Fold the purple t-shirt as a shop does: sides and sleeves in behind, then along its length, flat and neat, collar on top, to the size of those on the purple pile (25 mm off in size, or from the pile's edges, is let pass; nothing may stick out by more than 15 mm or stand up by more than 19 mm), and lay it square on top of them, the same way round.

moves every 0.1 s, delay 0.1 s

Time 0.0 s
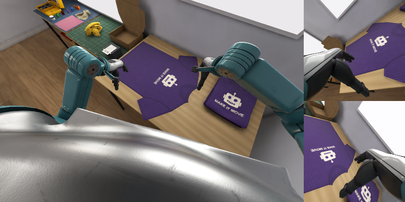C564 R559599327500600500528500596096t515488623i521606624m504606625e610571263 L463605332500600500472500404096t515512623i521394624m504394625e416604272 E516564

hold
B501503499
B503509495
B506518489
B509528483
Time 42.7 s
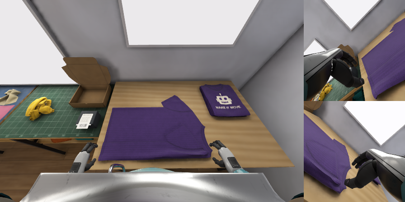C552 R581648280500593537499463593051t515514624i521580625m504579625e589580176 L427646279500587550500550413052t515486624i521420625m504420625e425581173 E500552

R497511504486500500500i500499500m500499500
R497512503487500500500
R497512503488500500500
R498513503489500499500
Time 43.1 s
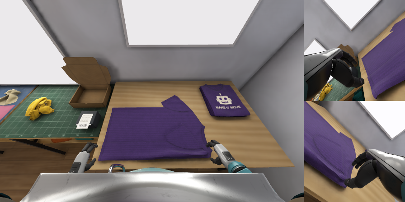C552 R580653280500598518500482598049t515515624i521579625m504579625e598582183 L427646279500587550500550413052t515486624i521420625m504420625e425581172 E500552

R498514504491500499500
R498514504492500500500
R498514504492500500500
R499515505494500500500e508508518
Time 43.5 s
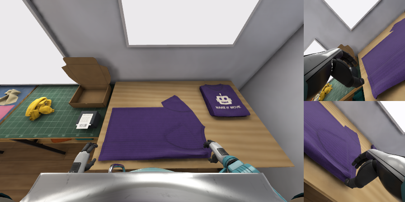C552 R579659281500600504500496600049t515515624i521579625m504578625e602586191 L427646279500587550500550413052t515486624i521420625m504420625e425581172 E500552

R499515506496500500500e504508515
R500514507
R500511508
R500509508
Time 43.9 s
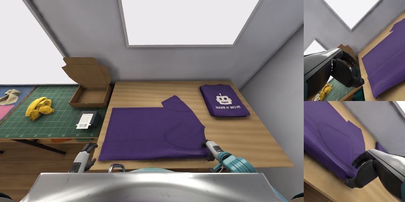C552 R579665283501600497500503600049t515515624i521579625m504578625e604590197 L427646279500587550500550413052t515486624i521420625m504420625e425581173 E500552

R500506507
R500504506
R500502504
R500501503
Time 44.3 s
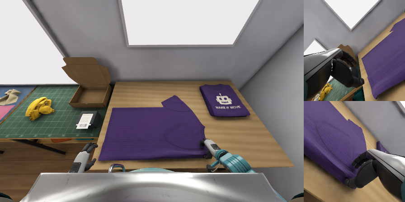C552 R579668286500600497500503600049t515515624i521579625m504578625e603593200 L427646279500587550500550413052t515486624i521420625m504420625e425581173 E500552

R500501501
hold
hold
hold
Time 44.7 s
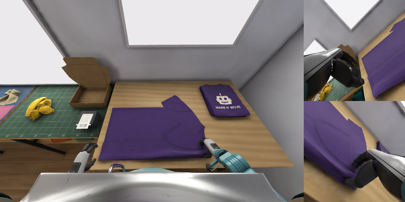C552 R579669287500600497500503600049t515515624i521579625m504578625e603593201 L427646279500587550500550413052t515486624i521420625m504420625e425581173 E500552

R500501500
R500501501
R500502501501500500500
R500502501
hold
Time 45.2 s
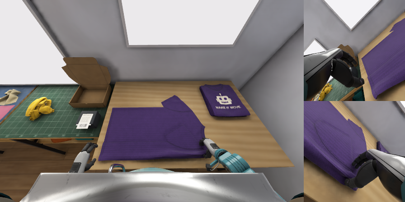C552 R579669287500600498500502600049t515515624i521579625m504578625e603593201 L427646279500587550500550413052t515486624i521420625m504420625e425581173 E500552

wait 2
R500501500
hold
R500501500
hold
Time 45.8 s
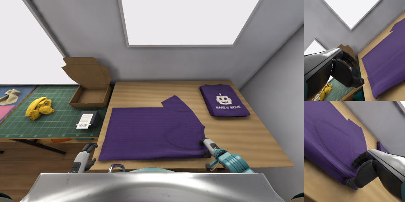C552 R579670287500600498500502600049t515515624i521578625m504578625e602594201 L427646279500587550500550413052t515486624i521420625m504420625e425581173 E500552

hold
R500501500
R500502500
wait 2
R500501500
R500502500
hold
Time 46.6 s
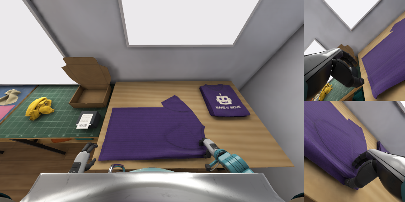C552 R579670287500600498500502600049t515515624i521578625m504578625e602594201 L427646279500587550500550413052t515486624i521420625m504420625e425581173 E500552

hold
R500501499t500499500i500503500m500502500
R500501498t500497500i500504500m500503500
R500501497t500496500i500505500m500503500
Ri500505500
R500501498t500497500i500506500m500503500
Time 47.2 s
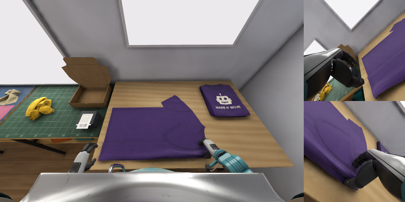C552 R579670287500600498500502600053t515512624i521580625m504581625e602594200 L427646279500587550500550413052t515486624i521420625m504420625e425581173 E500552

R500501498i500506500
R500501497t500497500i500507500m500504500
hold
R501501498t500496500i500507500m500504500
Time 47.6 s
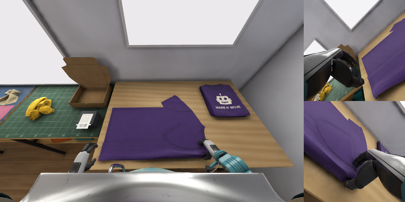C552 R579670286500600498500502600061t515510624i521586625m504584625e602593199 L427646279500587550500550413052t515486624i521420625m504420625e425581173 E500552

R501501498m500502500
R500501497t500496500i500506500m500503500
Rt500497500i500505500m500503500
R500501498t500496500i500505499m500504500
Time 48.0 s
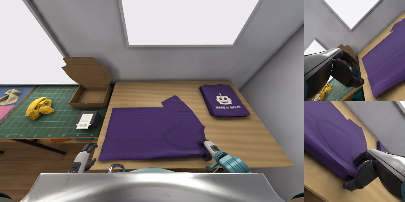C552 R579670285500600498500502600069t515506624i521591625m504588625e602593199 L427646279500587550500550413052t515486624i521420625m504420625e425581173 E500552

R500501498t500496500i500505499m501505500
R500501497i500505499
Rt500497500i500504500m500504500
R500501498t500497500i500504500m500503500
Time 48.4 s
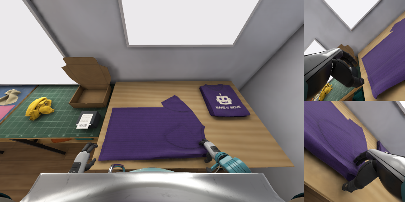C552 R579670284500600498500502600079t515501625i521596625m504594625e601592198 L427646279500587550500550413052t515486624i521420625m504420625e425581173 E500552

R500501498i500502500m500503500
hold
Ri500499500m500501500
Ri500498500
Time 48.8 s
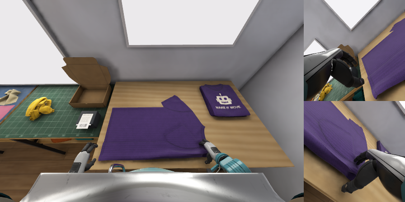C552 R579670283500600498500502600084t515498624i521599625m504597625e601592197 L427646279500587550500550413052t515486624i521420625m504420625e425581173 E500552

Ri500497501m500499500
R500500500t500501500i500496501m500498500
R500498500t500505500i500495501
R500495499t500502500i500497500m500498500
R500489500t500504500i500497500m500498500
R500483500501500500500t501516500i500490501m500493500
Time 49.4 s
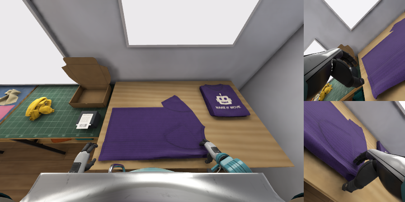C552 R579669283500600498500502600078t515502625i521594625m504595625e602592197 L427646279500587550500550413052t515486624i521420625m504420625e425581173 E500552

R500480500502500501500t500503500i500496500m500495500
R501479500504500501500t500502500i500497500m500495500
R503478500506500500500t499498499i500498499m500495500
R503478501507500500500t500502500m500495500
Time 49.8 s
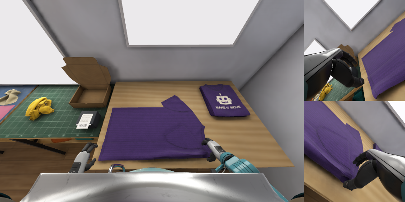C552 R579660283500600502500498600066t515508625i521589626m504589625e604588194 L427646279500587550500550413052t515486624i521420625m504420625e425581173 E500552

R504480502508500500500t500503500i500496500m500495500
R505482502509500500500t500505500i500495500m500495500
R504487501507500500500i500495500
R502492500505500500500t500510499i500493499m500497499
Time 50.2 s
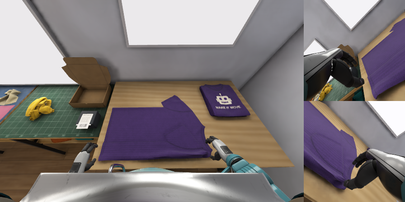C552 R581652284500599514500486599056t515512624i521583625m504582625e603584189 L427646279500587550500550413052t515486624i521420625m504420625e425581173 E500552

Rt500501500i500498500m500499500
hold
hold
hold
R500501500499498500500
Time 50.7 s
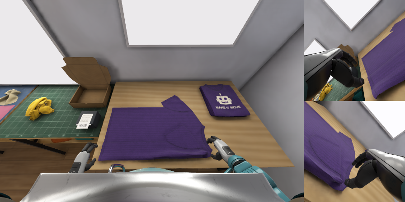C552 R581651284500599517500483599051t515514624i521580625m504581625e602583187 L427646279500587550500550413052t515486624i521420625m504420625e425581173 E500552

R499502501498496500500t500499500i500501500
R498505501497493500500
R496507501496490500500t500498500m500501500
R495509501494487499500
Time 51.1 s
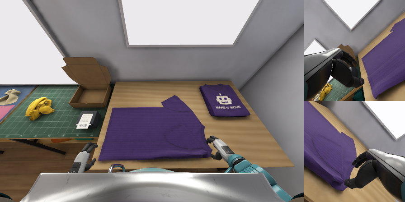C552 R581652285499599515494485599052t515513624i521581625m504581625e606582190 L427646279500587550500550413052t515486624i521420625m504420625e425581173 E500552

R494511501493485499500i500501500
R494512501494485499500
R495513500494487499500t500499500i500501500m500501500
R496514500495490498500
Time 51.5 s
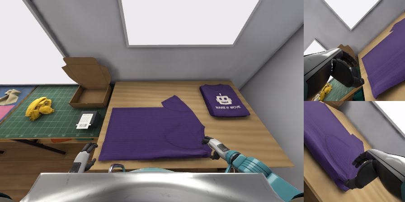C552 R578656285498600506474494596054t515512624i521581625m504581625e618578202 L427646279500587550500550413052t515486624i521420625m504420625e425581172 E500552

R497514501496492499500
R497514501498495500500
R497514501
R497514502
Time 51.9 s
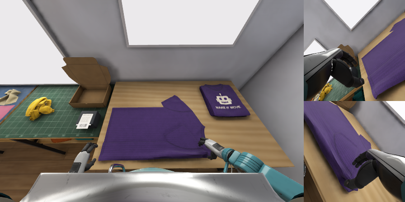C552 R577662285500600500462500593056t515512624i521582625m504582625e622578210 L427646279500587550500550413052t515486624i521420625m504420625e425581173 E500552

R498514503
R499512504
R499509504
R498505503
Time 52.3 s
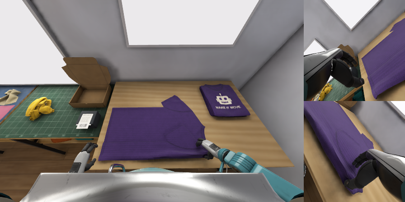C552 R576668286500600500462500593056t515512624i521582625m504582625e619582212 L427646279500587550500550413052t515486624i521420625m504420625e425581173 E500552

R499503501
hold
hold
hold
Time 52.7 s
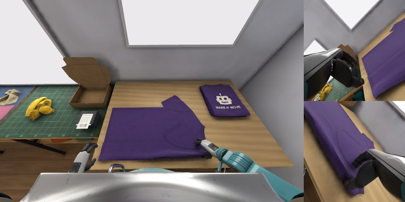C552 R576670287500600500462500593056t515511624i521582625m504582625e618584212 L427646279500587550500550413052t515486624i521420625m504420625e425581173 E500552

R500501500
R500502500
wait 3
R500501500
hold
R500501500i500501500m499501500
hold
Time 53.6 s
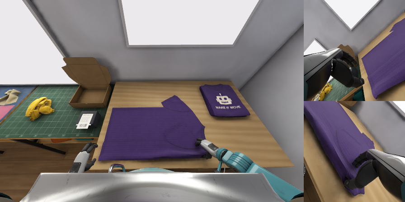C552 R576670287500600500462499593056t515511624i521582625m504582625e618584212 L427646279500587550500550413052t515486624i521420625m504420625e425581173 E500552

hold
R500502500
hold
R500502500m500501501
hold
Ri501501501
hold
Rt500498500i501503500m500503501
R500502501m501504501
Rt500497500i501505500m501505501
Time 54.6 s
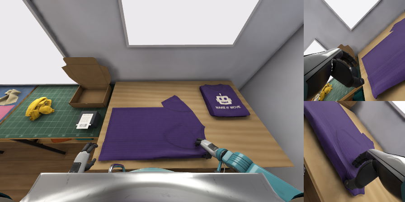C552 R576670287499600501462499593057t515511624i521583626m504582625e618584212 L427646279500587550500550413052t515486624i521420625m504420625e425581173 E500552

R500502502i500505500m500506500
R499502502m500506500
Rt500497500i500505499m500507500
R499502501t500497500i500505499m500507500
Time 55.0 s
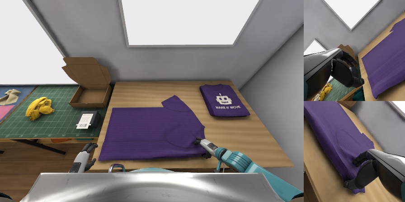C552 R575670288499600501462499593063t515508624i521587626m504587625e618585213 L427646279500587550500550413052t515486624i521420625m504420625e425581173 E500552

R500502502t500496500i500505500m500507500
R500502502i500504500m500506500
R500502502t500497500i500504500m499506501
R499501502499500499500t500496500i499505500m499506501
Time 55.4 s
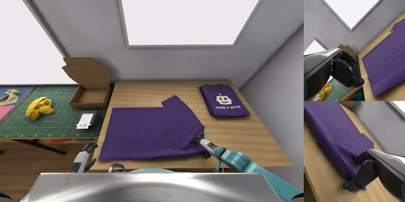C552 R575670288499600501462499593073t515505624i522592625m504592625e618585213 L427646279500587550500550413052t515486624i521420625m504420625e425581173 E500552

R499501502
R500502502t500496500i499504500m500505500
R500502502i500502500
R500502502t501497500i500503500m500504500
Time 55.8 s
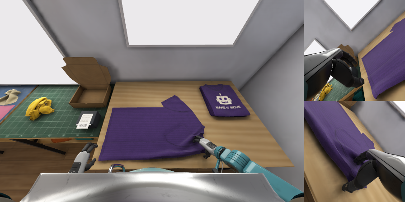C552 R575670289500600501462499593082t515500624i521597625m504597625e617586214 L427646279500587550500550413052t515486624i521420625m504420625e425581173 E500552

R499502502
R499502502t500497500i500503499m500504500
R499502502
R500502502t500497500i501503500m500504501
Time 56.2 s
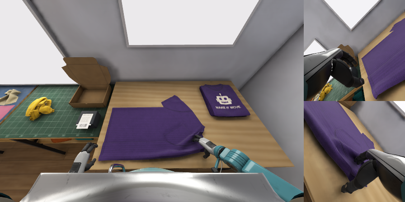C552 R575670290500600501462499593088t515497624i521599625m504600625e617586214 L427646279500587550500550413052t515486624i521420625m504420625e425581173 E500552

R500501502
R499501502
R499502501i500499500m500501500
hold
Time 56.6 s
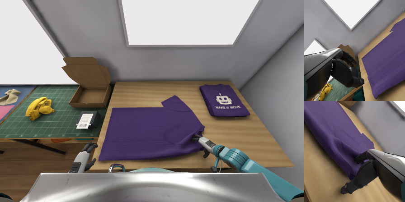C552 R574670291500600501462499593092t515495624i521602625m504602626e617586215 L427646279500587550500550413052t515486624i521420625m504420625e425581173 E500552

Ri500499500m501500500
Ri500499500m500499500
Ri500498500
R501502497m500499500
R502502495i500498500m500498500
R503502494
R503501494i500499501m500497501
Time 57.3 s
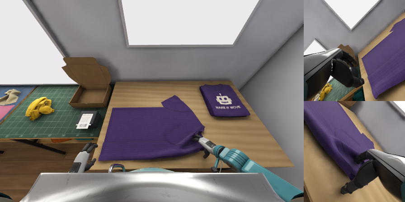C552 R574670290500600501462499593091t515495624i521600625m504602625e617586214 L427646279500587550500550413052t515486624i521420625m504420625e425581173 E500552

R503501493m500497501
R503502493m500496501
R503502494499500500500i500498500
R503502494
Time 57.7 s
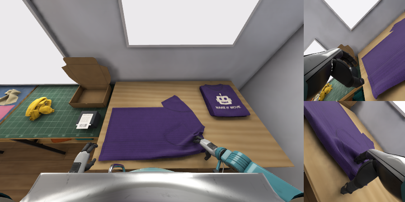C552 R575670288500600501462499593091t515495624i521600626m504601625e618585213 L427646279500587550500550413052t515486624i521420625m504420625e425581173 E500552

R503502493
R503502493m500497500
R503502493m500496500
R503502493i499500500
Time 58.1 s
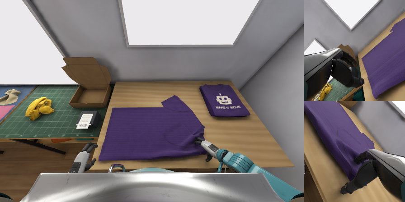C552 R576670286500600501462499593090t515495624i521599625m504600625e618584211 L427646279500587550500550413052t515486624i521420625m504420625e425581173 E500552

R503502494
R503502494
R503502493
R503501493
